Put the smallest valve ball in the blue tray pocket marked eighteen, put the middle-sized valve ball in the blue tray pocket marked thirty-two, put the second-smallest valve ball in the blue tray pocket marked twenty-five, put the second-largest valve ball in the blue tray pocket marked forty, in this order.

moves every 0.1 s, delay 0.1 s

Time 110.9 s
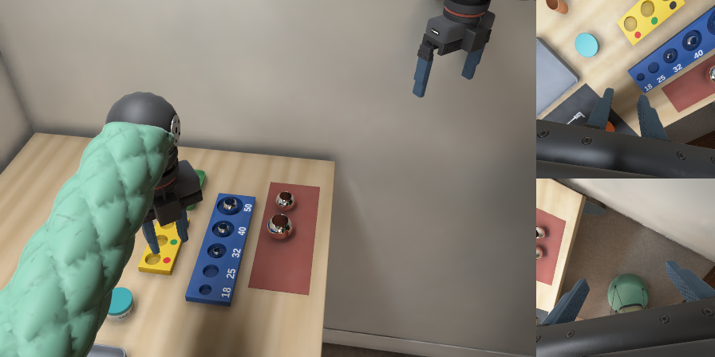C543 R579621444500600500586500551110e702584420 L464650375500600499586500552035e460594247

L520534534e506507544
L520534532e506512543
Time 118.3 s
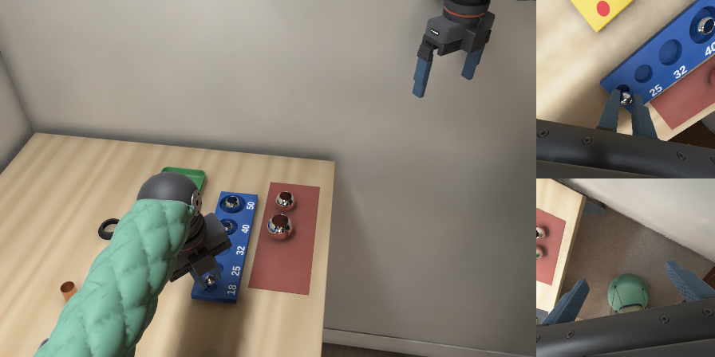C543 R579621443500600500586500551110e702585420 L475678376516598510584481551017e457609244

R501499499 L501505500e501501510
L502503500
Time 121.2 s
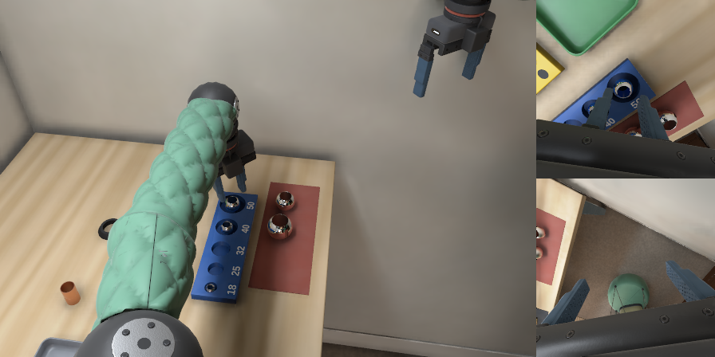C543 R579621444500600500586500551110e703584420 L481676427509599505585489552036e475605297

hold
L500498499
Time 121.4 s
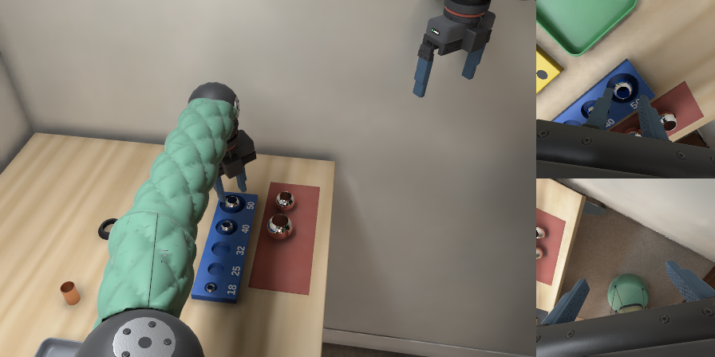C543 R579621444500600500586500551110e703584420 L481676427509599505585490552036e475605297

hold
hold
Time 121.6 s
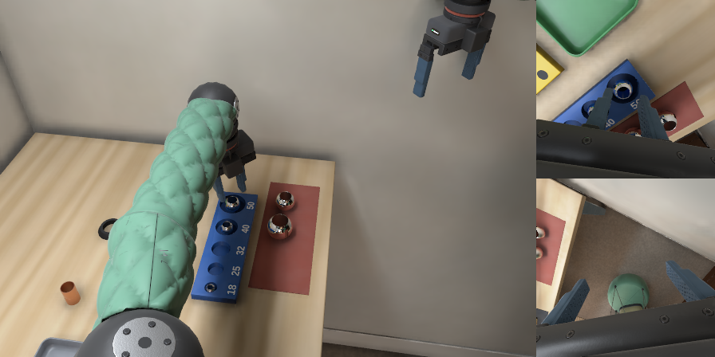C543 R579621444500600500586500551110e703584420 L481676427509599505585489552036e475605297

L501499499
L501504499
L501513498
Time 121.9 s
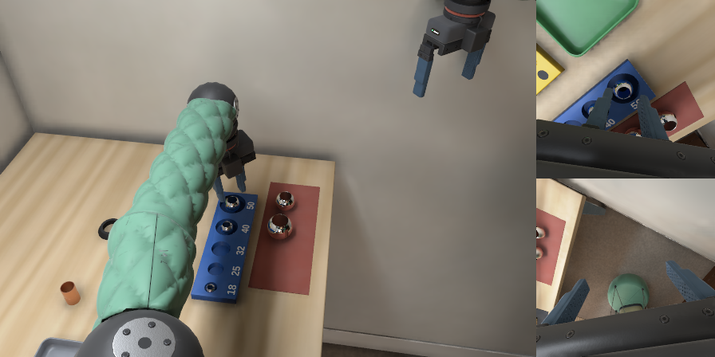C543 R579621444500600500586500551110e703584420 L481676427509599505585489552036e475606297

L502515499500499500500
L504509501
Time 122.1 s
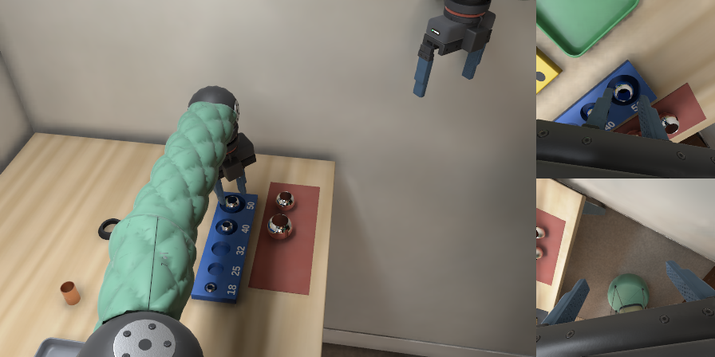C543 R579621444500600500586500551110e703584420 L481680427509599505584489552036e474608297

L505504502
L503503500
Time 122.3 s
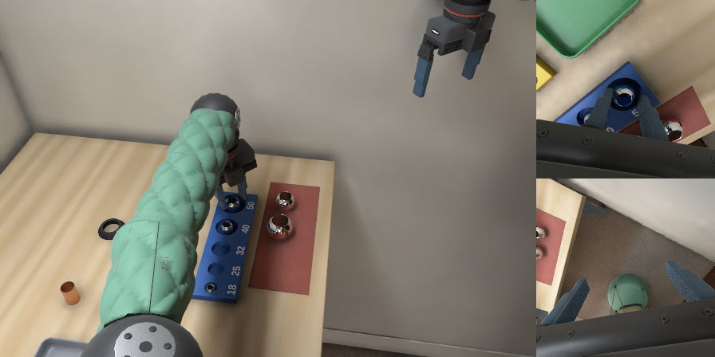C543 R579621444500600500586500551110e703584420 L482682428509599505584489553036e475608298

L501502499
L501501499
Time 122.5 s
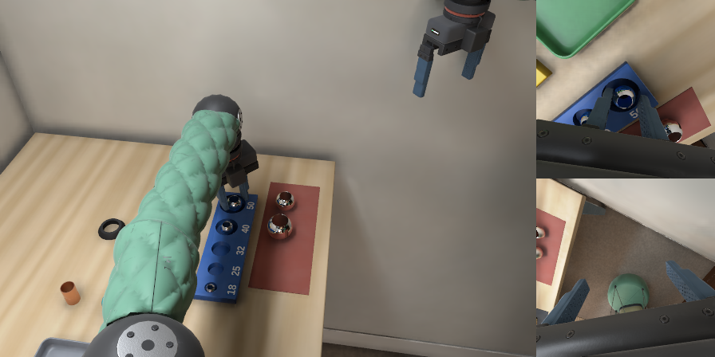C543 R579621444500600500586500551110e703584420 L482683428509599505584490553036e475609298

hold
hold
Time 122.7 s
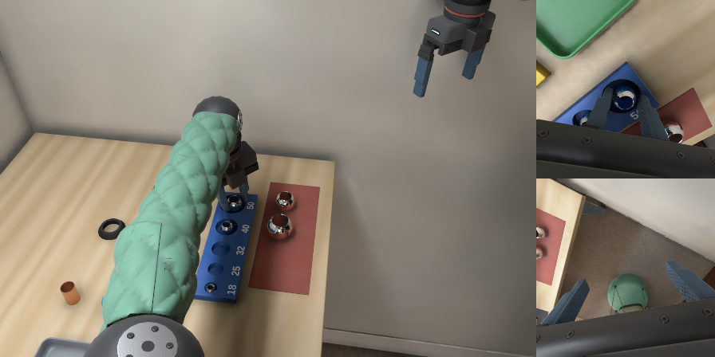C543 R579621444500600500586500551110e703584420 L482683428509599505584489553036e475609298

L501498499500500500491
hold
hold
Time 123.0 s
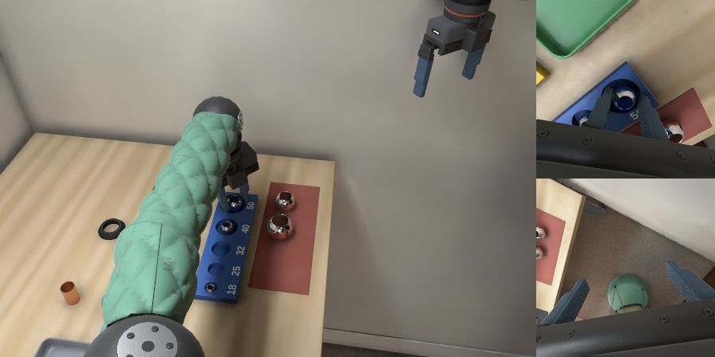C543 R579621444500600500586500551110e703584420 L482683428509599505584489553031e475609298

hold
hold
L500498499500500501494
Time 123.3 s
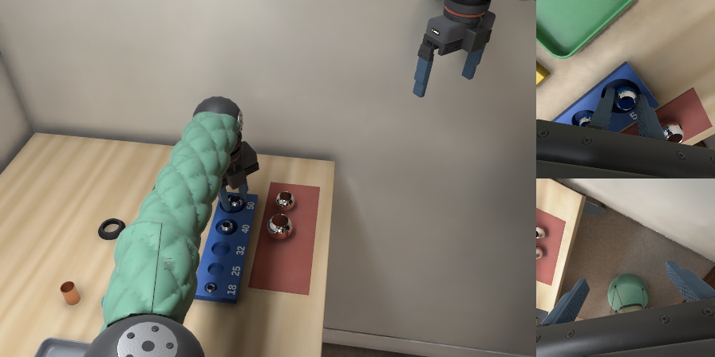C543 R579621444500600500586500551110e703584420 L482683428509599505584489553031e475609298

hold
hold
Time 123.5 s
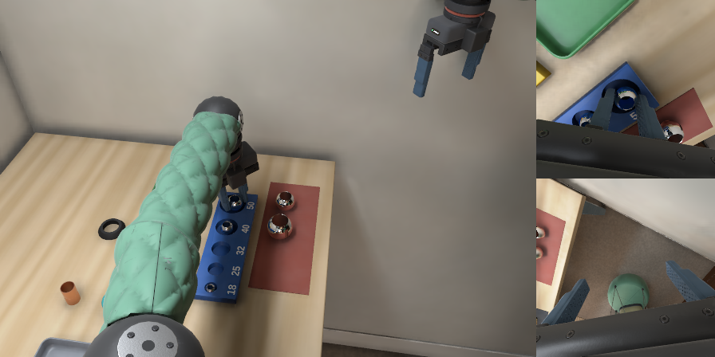C543 R579621444500600500586500551110e703584420 L482683428508600505584490553031e475609298

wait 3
L501497498
hold
hold
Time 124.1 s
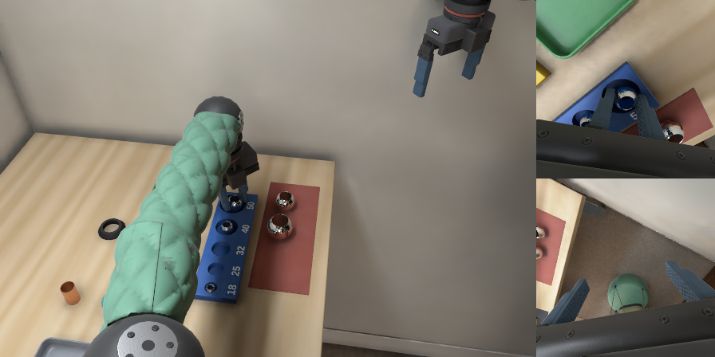C543 R579621444500600500586500551110e703584420 L482683427508600505584490553031e475609298

hold
L500488499
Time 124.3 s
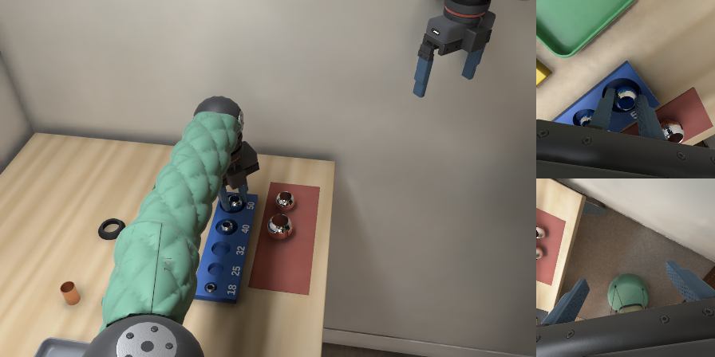C543 R579621444500600500586500551110e703584420 L482683427508600505584490553031e475609298

L499479496e504496505
L497480485500500501500e499493496
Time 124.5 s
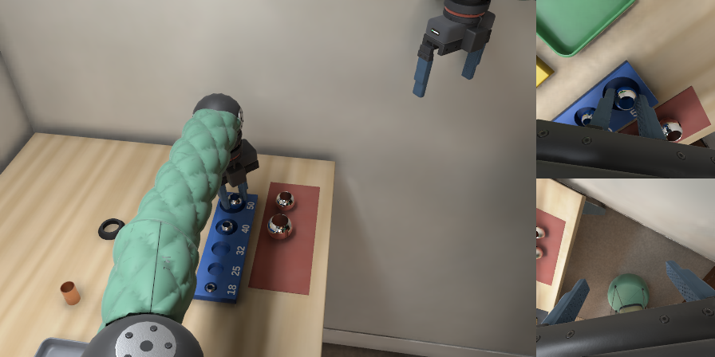C543 R579622444500600500586500551110e703584420 L482679427508600505584490553031e474606297

L496487471499500502500e493495486
R500498498 L494491462498500503500e489497478
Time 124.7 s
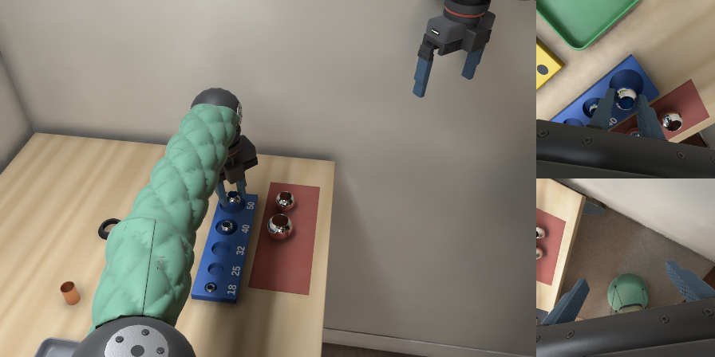C543 R579622444500600500586500551110e703585420 L481676421506600505584492553031e472604291

L494494459497500503500e489498477
L494498459497501503500e490498477
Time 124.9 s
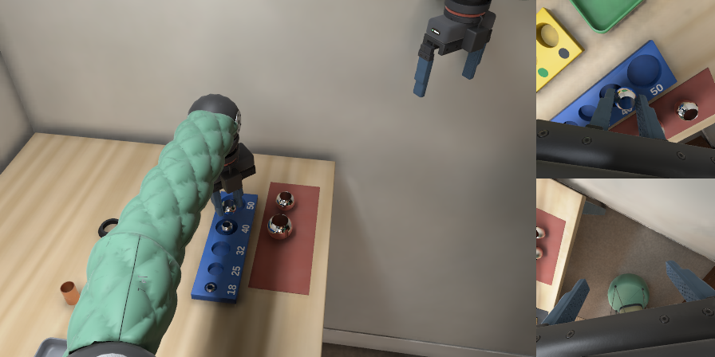C543 R579621443500600500586500551110e703584420 L480675412504600503585495553031e469602284

R501500500 L495501459498501503500e490500477
L496502468498500502500
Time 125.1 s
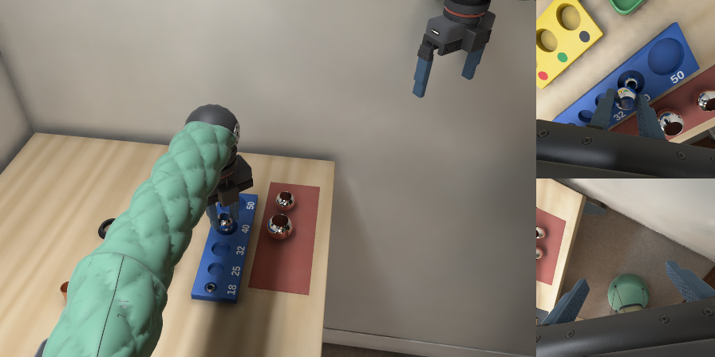C543 R579621444500600500586500551110e702584420 L478676403502600502585498553031e466601276

L498501479498500501500
L500500489
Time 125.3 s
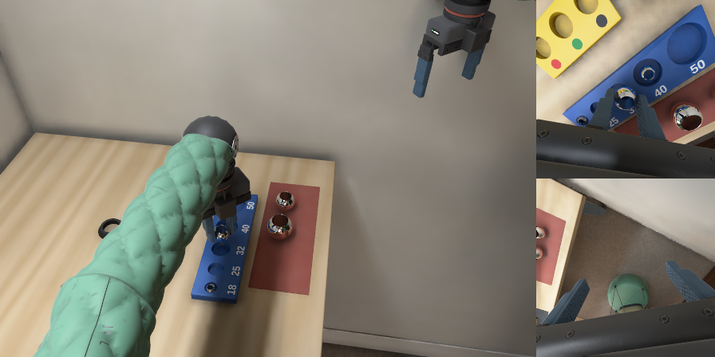C543 R579621443500600500586500551110e703584420 L477676398501600501585499553031e464601273

hold
hold
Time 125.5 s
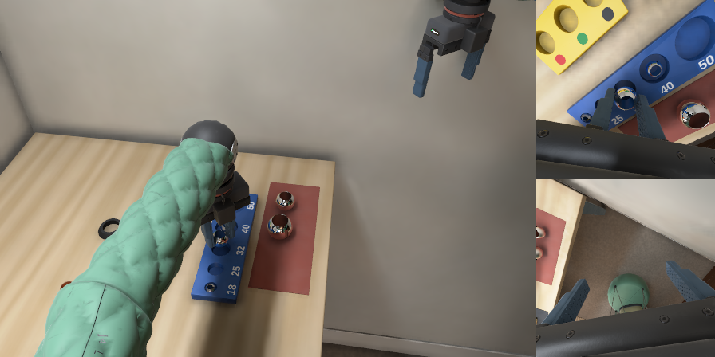C543 R578622444500600500586500551110e702584420 L477677398501600500585499553031e464601272

hold
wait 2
L502498500
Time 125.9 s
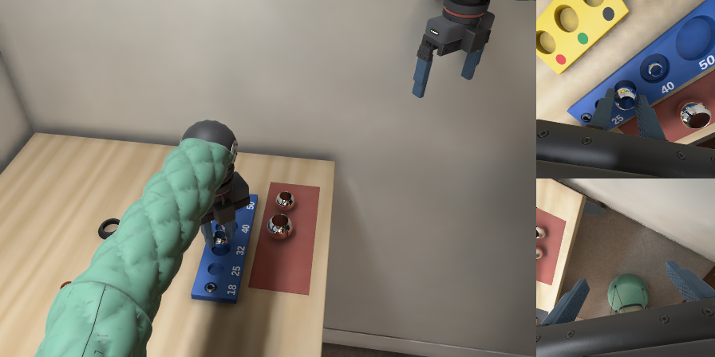C543 R578621443500600500586500551110e702584420 L477676398501600500585499553031e464601272

hold
hold
hold
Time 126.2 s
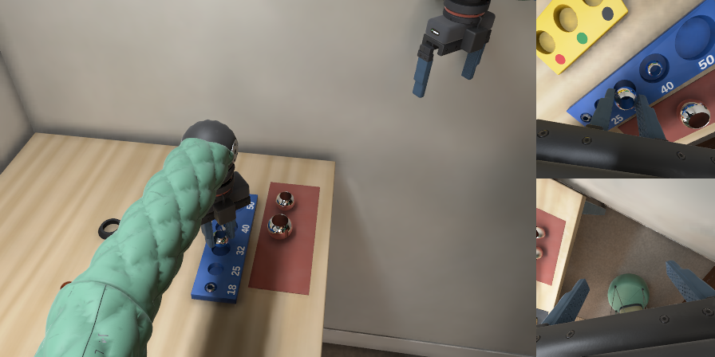C543 R579621444500600500586500551110e702584420 L477677398501600500585499553031e464601272

L502503499500499501500
L502508498
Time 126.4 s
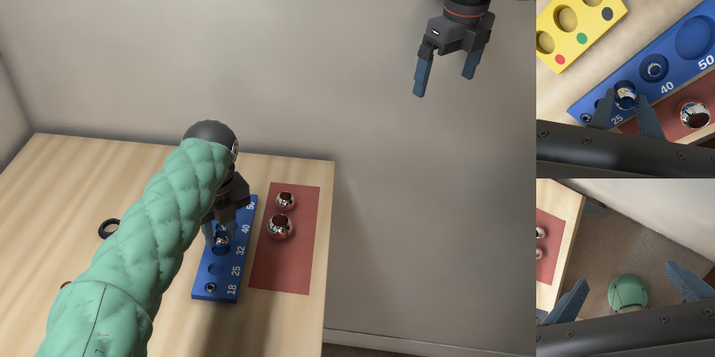C543 R579621444500600500586500551110e702584420 L478677398500600500585500553031e464601272

L501510498500500501500
L501509499
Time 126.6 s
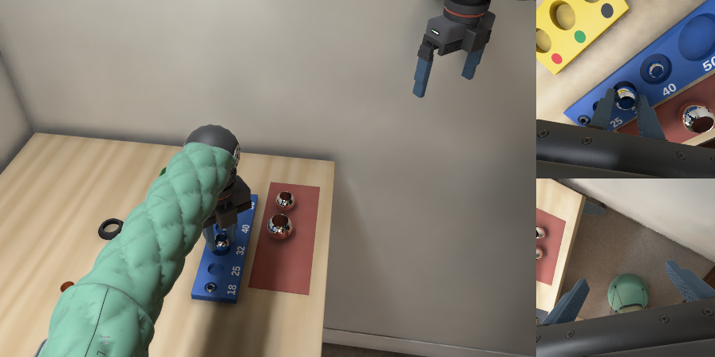C543 R579621444500600500586500551110e702584420 L478680397500600500585500553031e464602272

L502506499
L502503499500500500510
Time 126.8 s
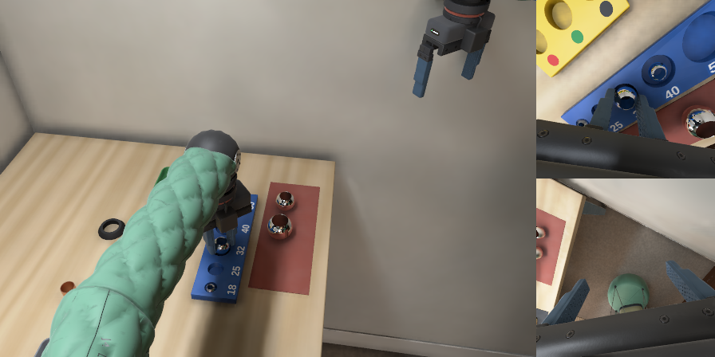C543 R579621444500600500586500551110e702584420 L478682397500600500585500553031e464603272

L501500499500500500508
hold
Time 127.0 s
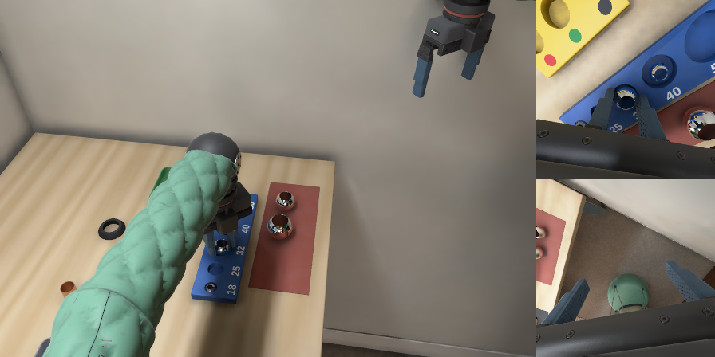C543 R579621444500600500586500551110e702584420 L478682397500600500585500553039e464603272

hold
L501499500
hold
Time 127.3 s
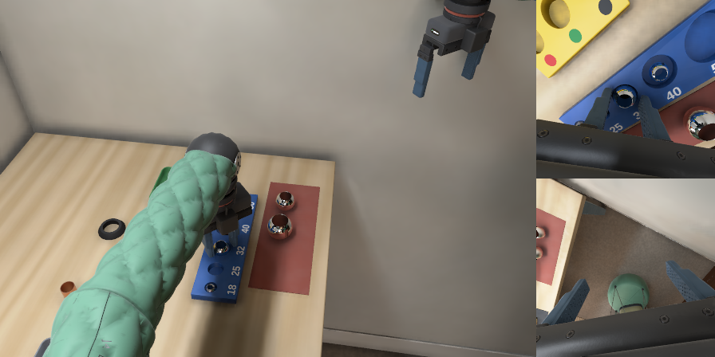C543 R579621444500600500586500551110e702584420 L478682397500600500585500553039e464604273

hold
hold
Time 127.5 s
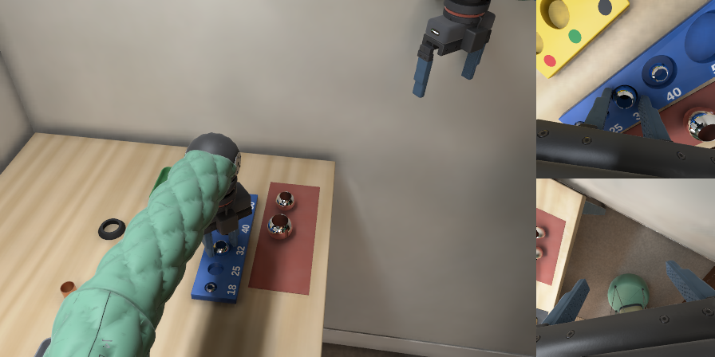C543 R579621444500600500586500551110e702584420 L478683397500600500585500553039e464604273

L501488499e503498507
L501479500501500500491e504493508
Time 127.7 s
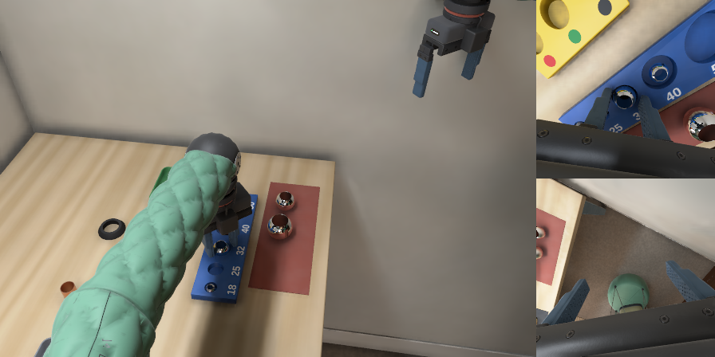C543 R579622444500600500586500551110e702584420 L478681397500600500585500553039e464603272

L502475507503500496500
L503478515505500491500
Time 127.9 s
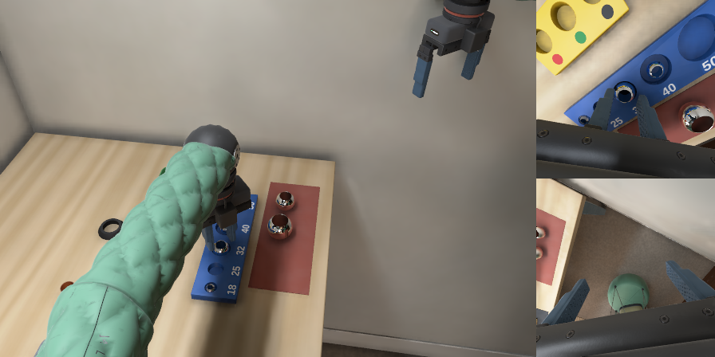C543 R579621443500600500586500551110e702584420 L478676399502600502585497553030e464601272

L503488524507500488500
L503498529508500488500
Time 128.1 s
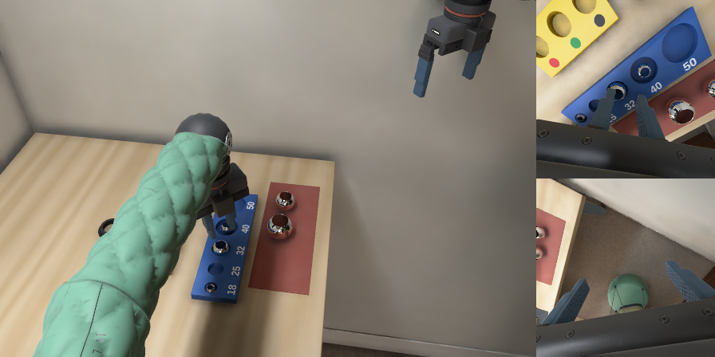C543 R579621443500600500586500551110e702584420 L478673404511599507584487553030e464603273

L503506523506500490500
L503508513505500493500
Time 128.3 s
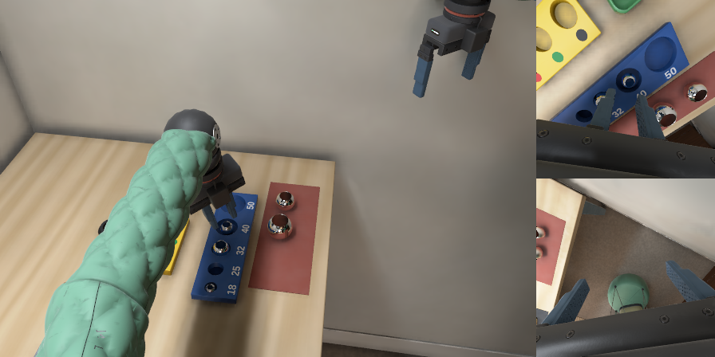C543 R578622444500600500586500551110e702585420 L479675409519598511583478552030e465607276

L502505505
hold
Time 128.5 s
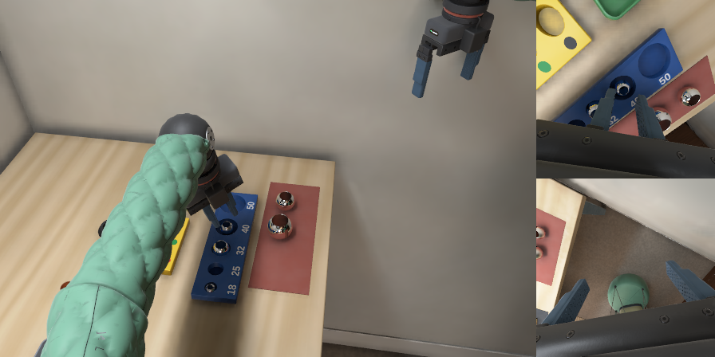C543 R578622444500600500586500551110e702584420 L479676411522597514582474551030e464609276

hold
hold
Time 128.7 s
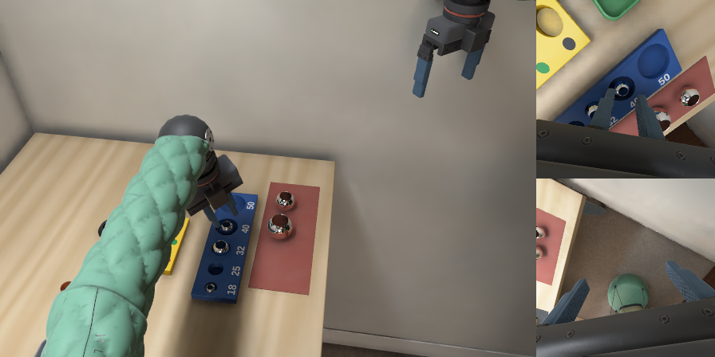C543 R579621443500600500586500551110e703584420 L479676411522597514582474551030e464609276

L501499500
hold
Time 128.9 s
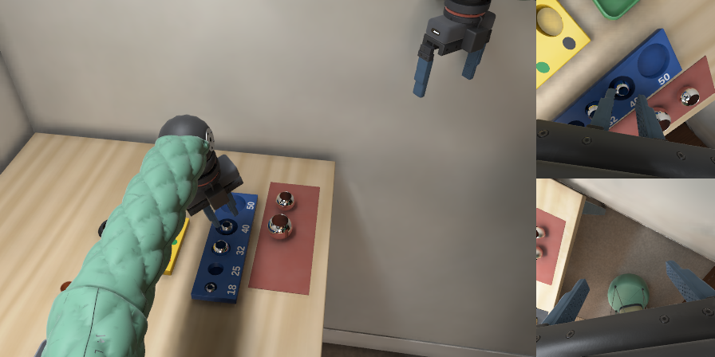C543 R579621444500600500586500551110e702584420 L479676411522597514582474551030e464609276

L500499500
hold
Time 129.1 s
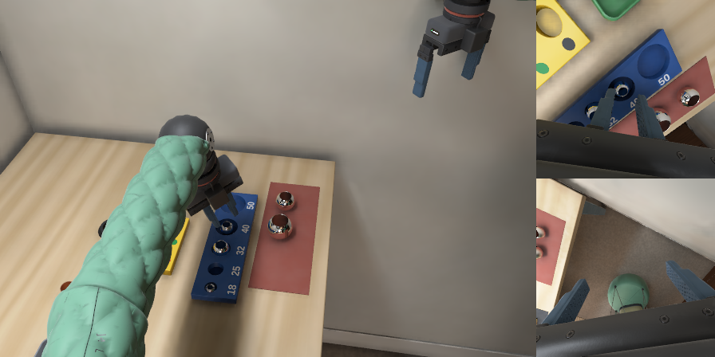C543 R579622444500600500586500551110e702585420 L479676411522597514582474551030e464609276

hold
hold
L502505499e503506511
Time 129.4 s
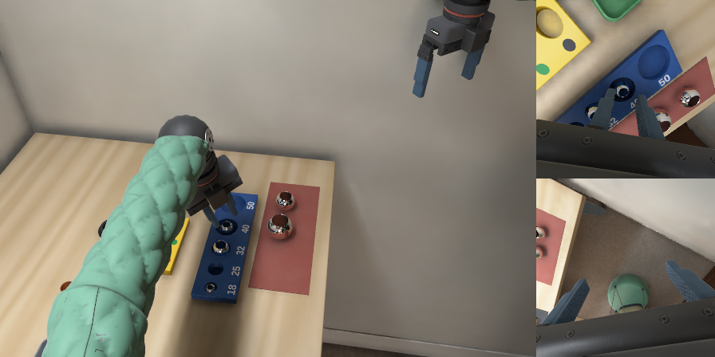C543 R579621444500600500586500551110e702584420 L479676411522597514582474551030e464609276

L503511500e504506513
L506509501
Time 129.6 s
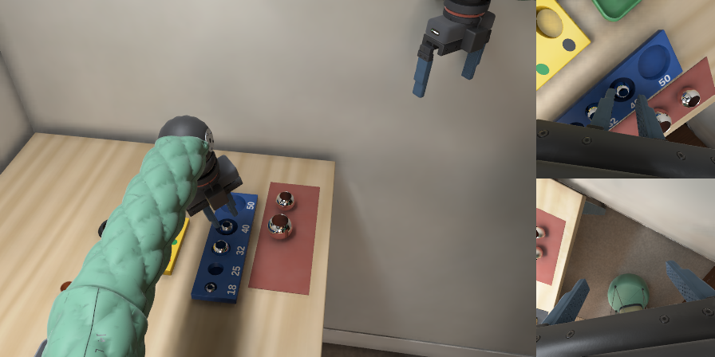C543 R579621444500600500586500551110e702584420 L479679411522597514582474551030e464610277

L507504503500500500500
L506504502
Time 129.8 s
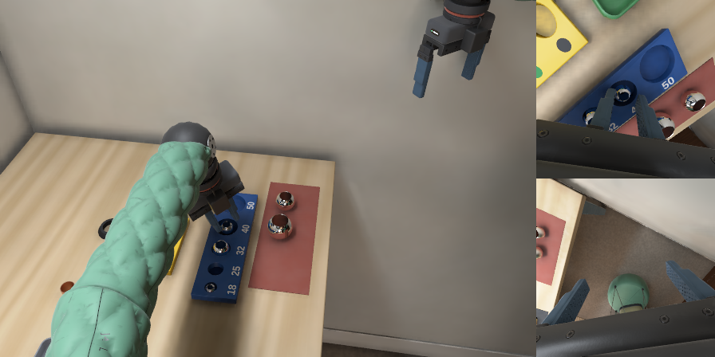C543 R579622444500600500586500551110e702585420 L480680412522597514582474551030e465610277

L504507501
L503506500
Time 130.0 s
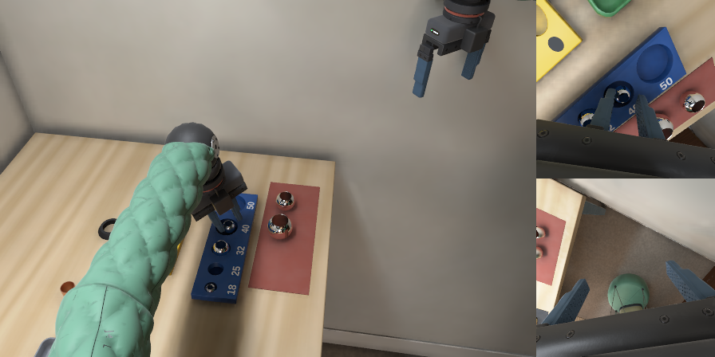C543 R579621444500600500586500551110e702585420 L481682412522597514582474551030e465611278

hold
hold
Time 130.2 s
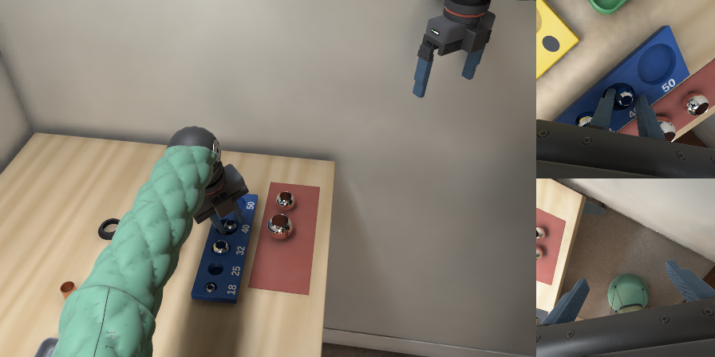C543 R579621444500600500586500551110e702585420 L481683412522597514582474551030e465611278

L501498499500500500491
hold
hold
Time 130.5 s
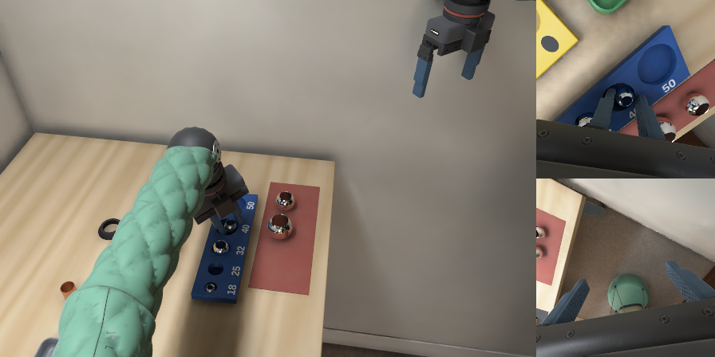C543 R579621444500600500586500551110e702585420 L481683412522597514582474551030e465611278

L501498500
hold
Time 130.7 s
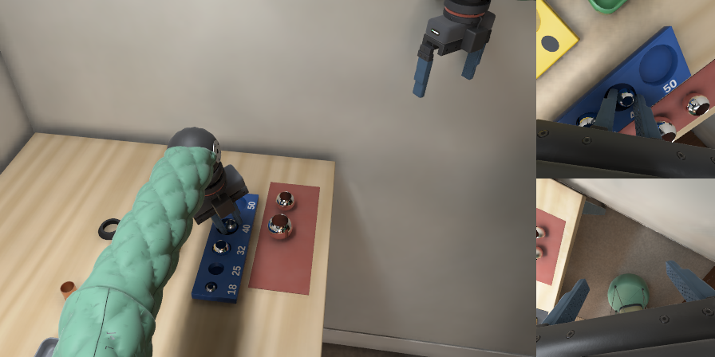C543 R579621444500600500586500551110e702585420 L481683412522597514582474551024e465611278

L501498500500500500495
L501498499
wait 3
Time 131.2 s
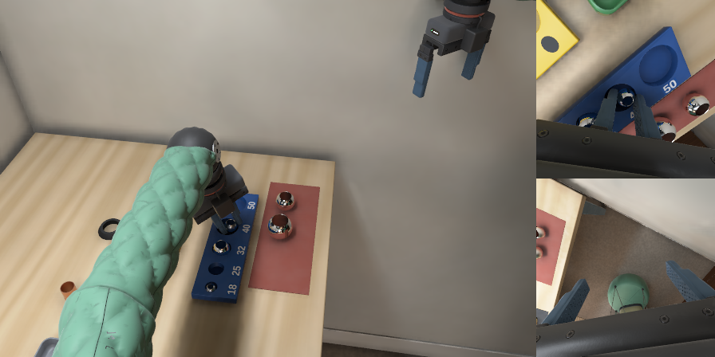C543 R579621444500600500586500551110e702585420 L481683412522597514582474551024e465611278

hold
hold
L501497499
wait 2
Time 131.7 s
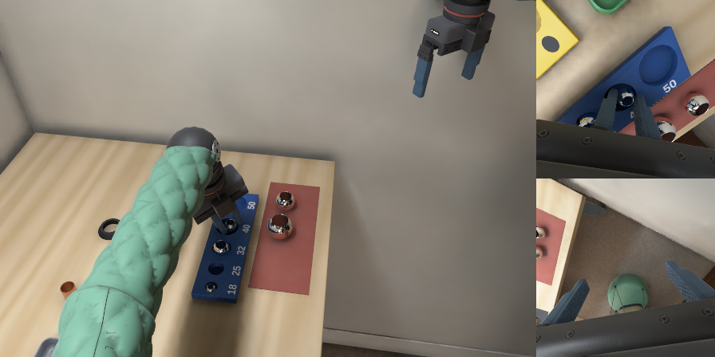C543 R579621444500600500586500551110e702585420 L481683412522597514582474551024e465611278

hold
L499488498
L497478494500500501500
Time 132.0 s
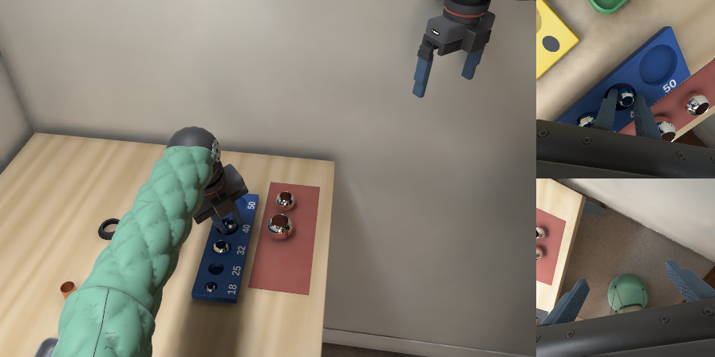C543 R579621444500600500586500551110e702585420 L481683412522597514582474551024e465611278

L496475480497500504500
L496479466494500508500e498484488
